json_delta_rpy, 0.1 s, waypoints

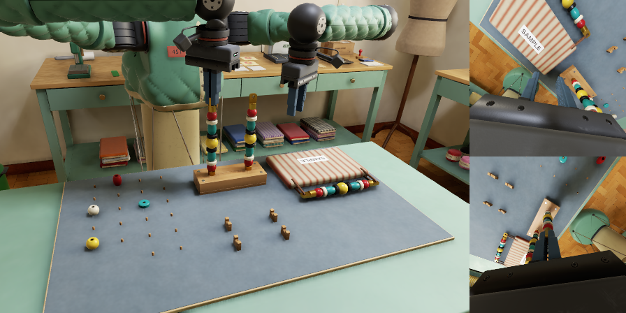R 720 -130 245, 0 0 -100, -80 -59 0, 4. L 725 102 194, 0 0 -100, 48 -88 0, 34. Camera 1409 -410 500, -79 39 -48, 43 90 4

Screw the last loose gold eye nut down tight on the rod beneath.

{"right": {"position": {"x": -0.5, "y": -0.1, "z": -1.3}, "rotation": {"roll": 0.0, "pitch": 0.1, "yaw": -28.0}}, "left": {"position": {"x": 0.0, "y": -0.1, "z": 0.1}, "rotation": {"roll": 0.1, "pitch": 0.0, "yaw": 0.4}}}
